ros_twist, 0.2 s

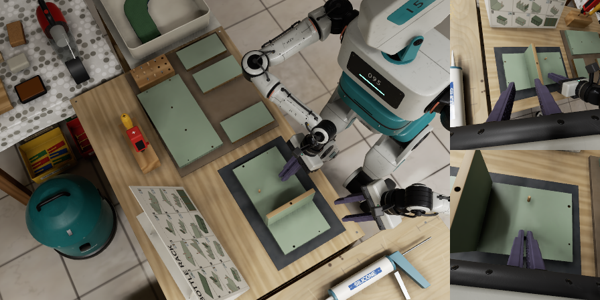R 463 -30 43, 48 -11 -87, -22 -98 0, 6. L 468 205 242, 33 -47 -82, -24 -88 40, 44. Base. Camera 937 314 1628, -22 -32 -92, -75 66 -5

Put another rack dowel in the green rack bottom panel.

right_twist: {linear: {x: 0.000, y: 0.000, z: 0.000}, angular: {x: 0.00, y: 0.00, z: 0.00}}
right_gripper: {position: 0.017}
left_twist: {linear: {x: 0.000, y: 0.000, z: 0.000}, angular: {x: 0.00, y: 0.00, z: 0.00}}
left_gripper: {position: 0.044}
cmd_vel: {linear: {x: 0.000, y: 0.000}, angular: {z: 0.00}}
